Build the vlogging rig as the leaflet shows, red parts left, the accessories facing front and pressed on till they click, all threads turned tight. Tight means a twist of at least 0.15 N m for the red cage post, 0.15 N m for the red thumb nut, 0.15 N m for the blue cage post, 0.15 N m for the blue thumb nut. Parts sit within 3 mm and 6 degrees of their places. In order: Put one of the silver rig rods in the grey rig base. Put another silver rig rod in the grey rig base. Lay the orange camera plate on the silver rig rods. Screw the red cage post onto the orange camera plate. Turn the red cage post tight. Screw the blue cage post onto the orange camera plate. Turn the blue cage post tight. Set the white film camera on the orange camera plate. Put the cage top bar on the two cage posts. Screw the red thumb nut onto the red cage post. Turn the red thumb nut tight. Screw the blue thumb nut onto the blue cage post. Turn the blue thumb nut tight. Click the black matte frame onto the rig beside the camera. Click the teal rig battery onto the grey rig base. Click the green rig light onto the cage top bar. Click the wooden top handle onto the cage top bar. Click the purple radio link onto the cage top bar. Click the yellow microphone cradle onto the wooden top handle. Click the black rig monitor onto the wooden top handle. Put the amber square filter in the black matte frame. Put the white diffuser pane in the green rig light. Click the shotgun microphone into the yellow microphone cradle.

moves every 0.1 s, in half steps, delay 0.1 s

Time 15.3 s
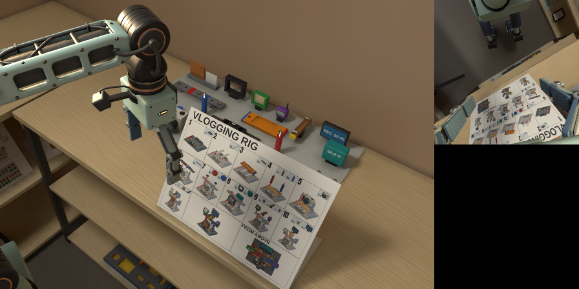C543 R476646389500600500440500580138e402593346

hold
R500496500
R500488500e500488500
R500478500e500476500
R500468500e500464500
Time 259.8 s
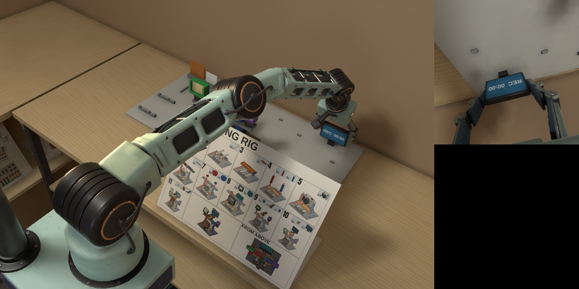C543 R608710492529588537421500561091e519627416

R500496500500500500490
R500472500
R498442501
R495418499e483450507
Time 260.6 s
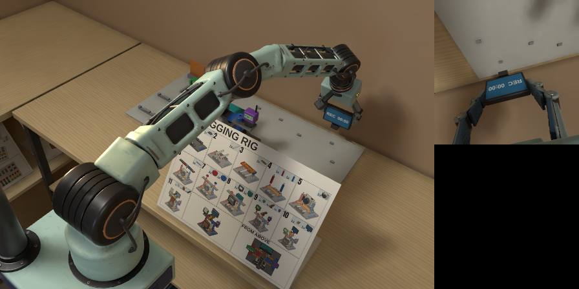C543 R606690492528588538420500560091e514612418

R445422502
R427434506
R412446505
R402462506e412434508
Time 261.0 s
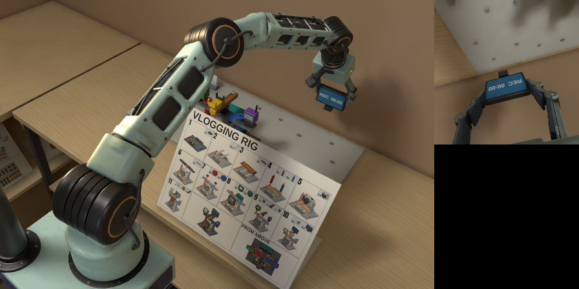C543 R595673492529588538420500560091e502595419

R396472508
R394478509
R397478507498502501500
R396478508
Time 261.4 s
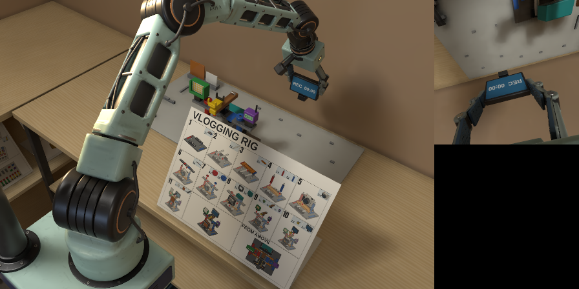C543 R572666494529588538420500560091e483581419

R396476508
R403478508
R409480507e433474484
R427484506e445484488
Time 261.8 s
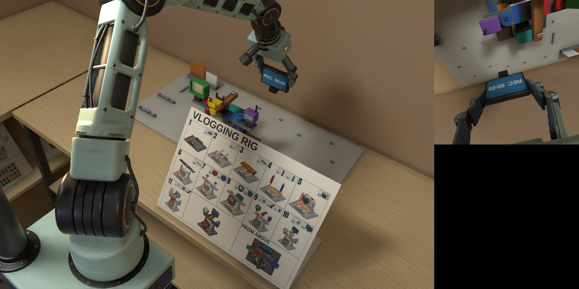C543 R550661495529588538421500561091e467571415

R440488505500500500500
R447490505
R446490504
R447490505
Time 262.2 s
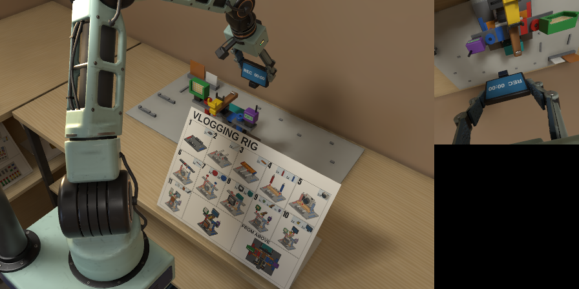C543 R536658496529588538421500561091e456568412

R449492504
R454502504
R463510501
R479508500
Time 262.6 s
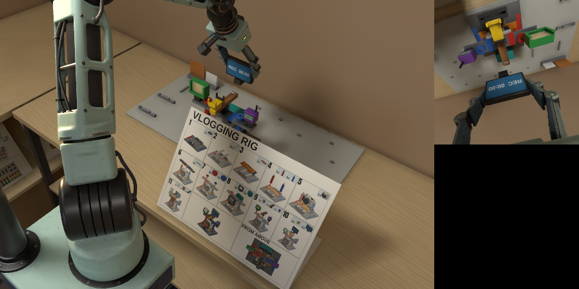C543 R524657497529588537421500561091e449566409

hold
hold
hold
R501516502
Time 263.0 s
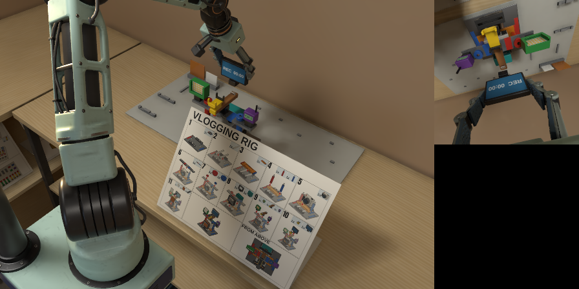C543 R522658497529588537421500561091e448566409

R502534503501500502500
R504538502
R500526500
R499516498
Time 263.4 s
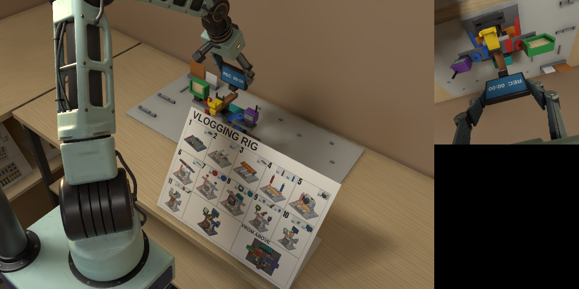C543 R522664497528588538421499561091e449567411

R497512499
R500510500
R500510500e495508507
R501514502
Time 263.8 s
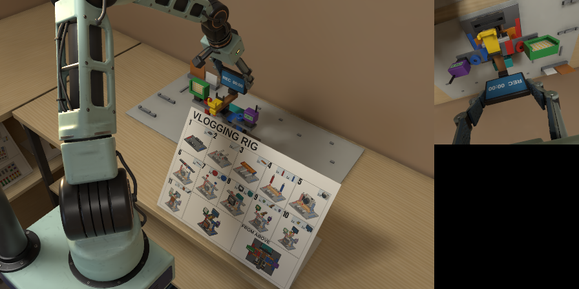C543 R522667497528588538421499561091e450568412

R502518503
R502522503
R503526505
hold
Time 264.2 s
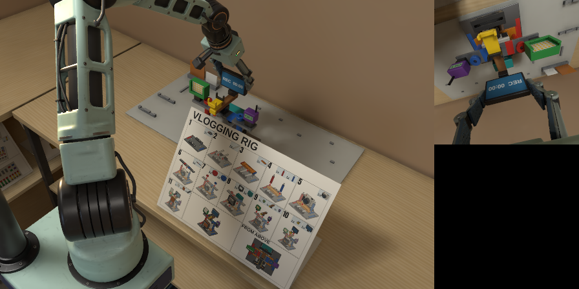C543 R522668497528588538421499561091e449569413

hold
R503526505
hold
R503524505
R501512502
R500502500
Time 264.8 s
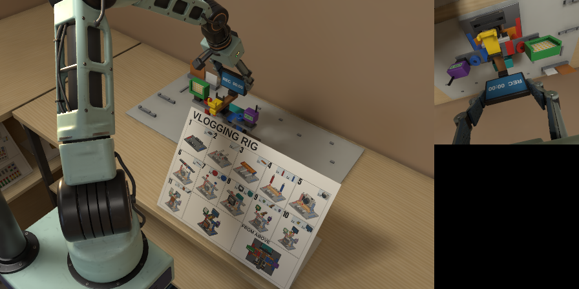C543 R522668497528588538421499561091e449569413

R500498500
hold
R500496500
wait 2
R500498500
R500500500498500501510
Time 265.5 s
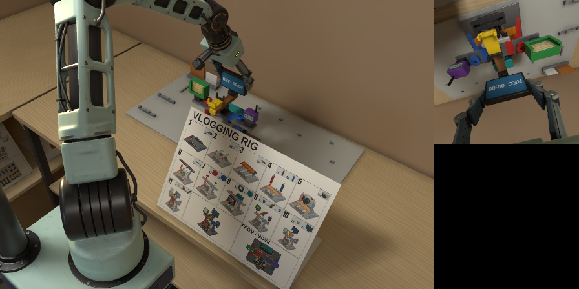C543 R522668497528588538421499561091e449569412

hold
hold
hold
R499498498
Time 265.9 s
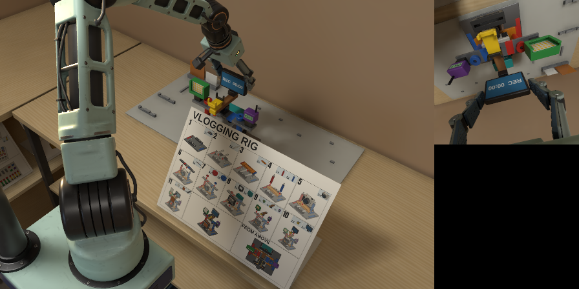C543 R522668497528588538421499561101e449569412

R499476498
R500450500
R507432505
R520432511
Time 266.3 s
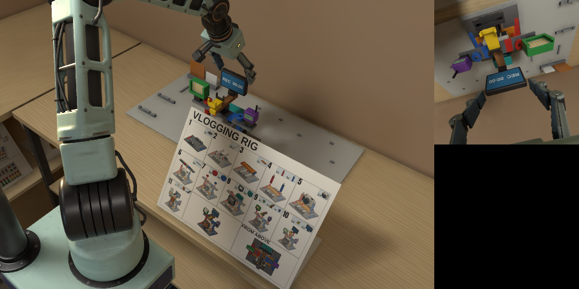C543 R522660497528588538421499561101e449567410

R543460526497500502500
R564492539497500502483
R574520547497500502500e558556556
R574532547498500504500e563564556
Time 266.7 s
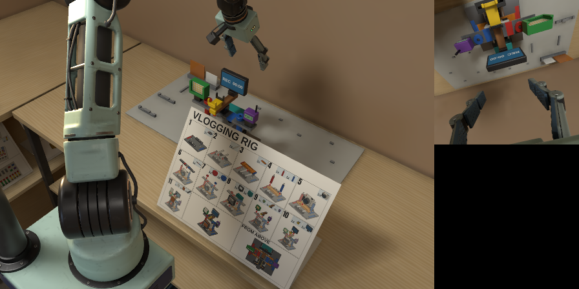C543 R533654504527589536421500561097e455570414

R571540546498500504500
R576546546498500501500
R573552545498500501500
R566556542499500503500
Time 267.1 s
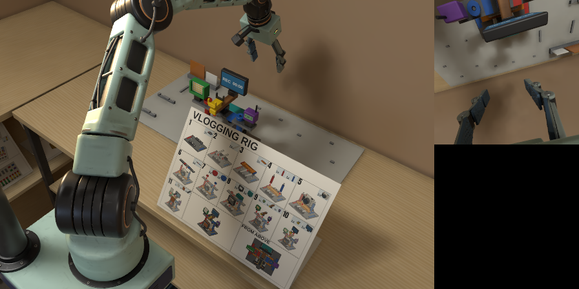C543 R549662514525591532421501561084e470586426

R559564537
R548570530500498500500
R530564520500498500500
R514554512
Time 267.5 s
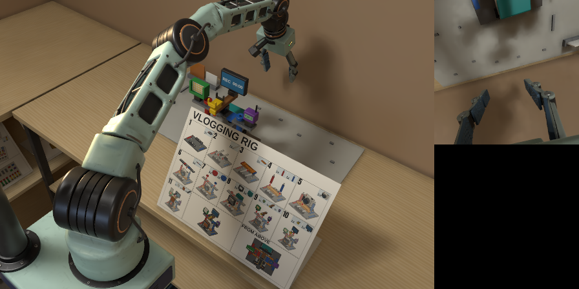C543 R560676520524592530421501561084e488605430

R506530506
R501510502
hold
hold
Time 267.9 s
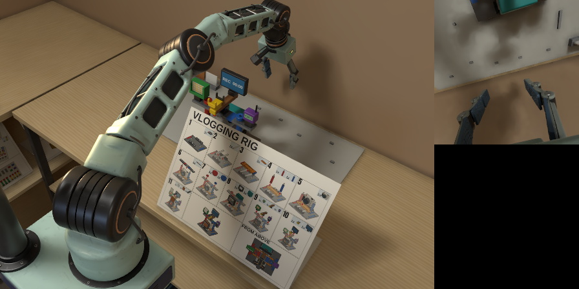C543 R562682521524592531421500561084e491611431

hold
B500501500
B500505500
B500509500
B500513500
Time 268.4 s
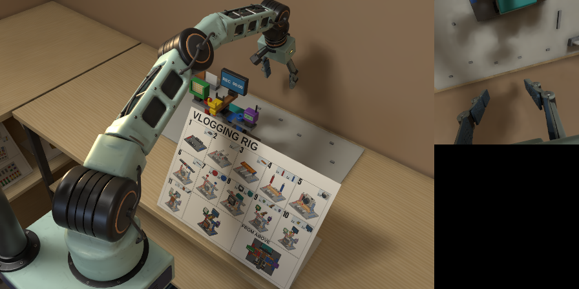C543 R561682522524592531421500561084e490611431

B500516500
B500519500
B500522500
B500526500
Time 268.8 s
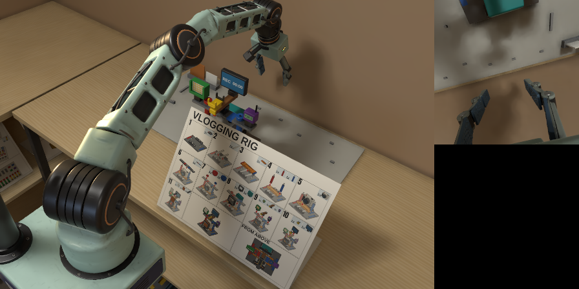C543 R556682526524592531421500561084e485611435

B500529499
B500530499
B500532500
B500535500
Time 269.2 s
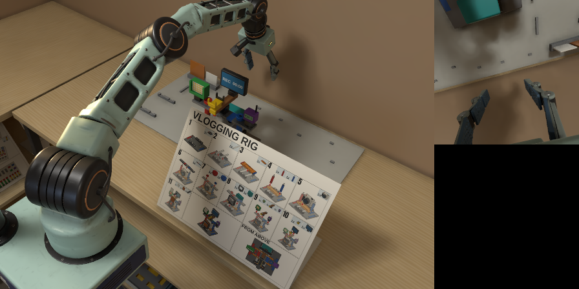C543 R546682533524592531421500561084e476611443

B500537500
B500537500
B500537500
B500538499
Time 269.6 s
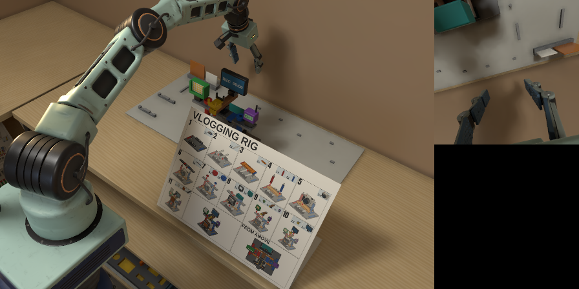C543 R534682543524592531421500561084e463611453

B500538499
B500538500
B500538500
B500537500
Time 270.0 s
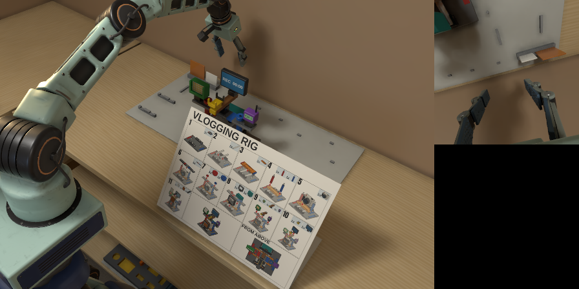C543 R521682553524592531421500561084e450611463

B500535500
B500534500
B500532499
B500529499
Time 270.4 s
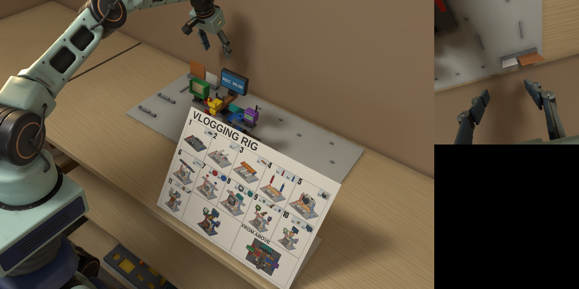C543 R509682563524592531421500561084e438611473

B500527500
B500525500
B500521500
B500518500
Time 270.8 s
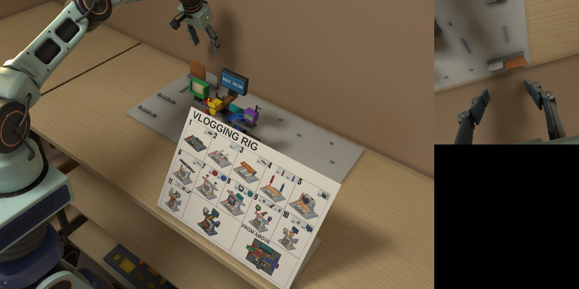C543 R499682570524592531421500561084e428611480

B500515500
B500511500
B500507500
B500504500
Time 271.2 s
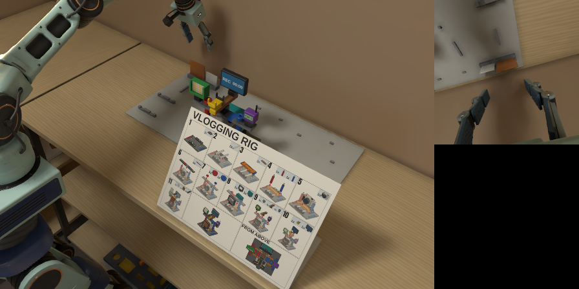C543 R494682575524592531421500561084e423611484

hold
hold
hold
R499524503
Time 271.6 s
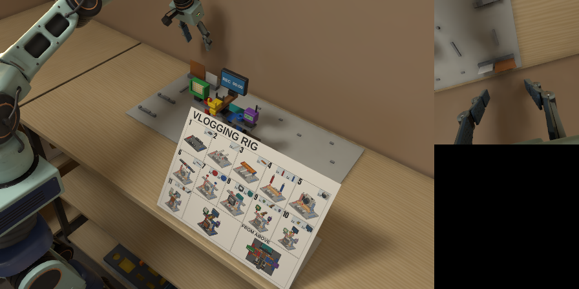C543 R493682575524592531421500561084e422611485

R499552505
R499574505
R498578508500498500500
R497568506
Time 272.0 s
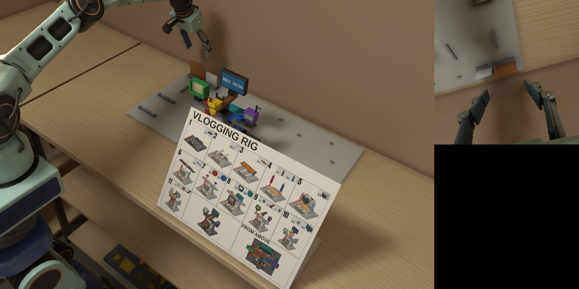C543 R493691576524592531421500561084e423616486

R499548503
R500524500
R500510500
hold
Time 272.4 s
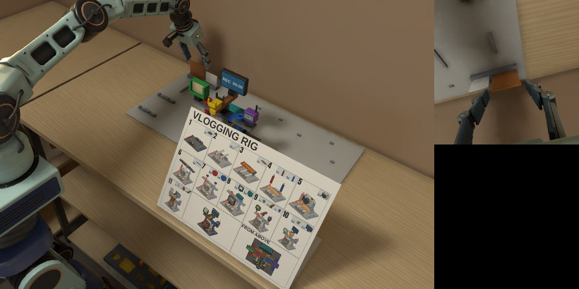C543 R493703577524592531420500561084e424622486

hold
R500500500500500500460
R500500500500500500460
R500500500500500500460
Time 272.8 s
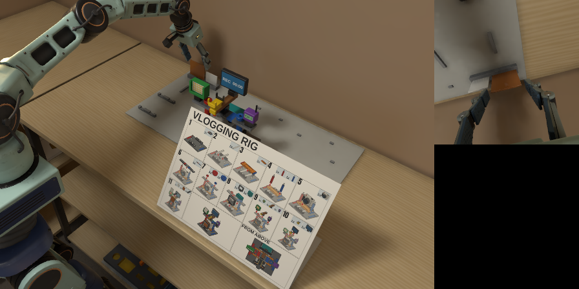C543 R493703577524592531420500561082e424622486

R500500500500500500460
R500500500500500500490
R500500500500500500490
R500494500500500500490
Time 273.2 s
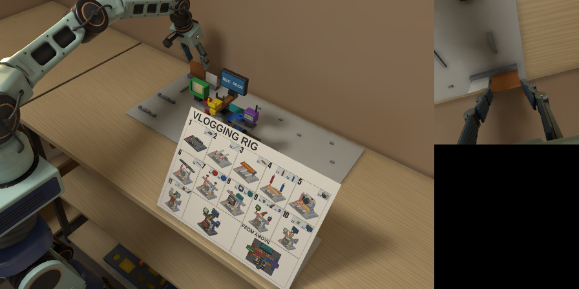C543 R493703577524592531420500561069e424622486

R500470500
R500442496
R499422479
R503416461
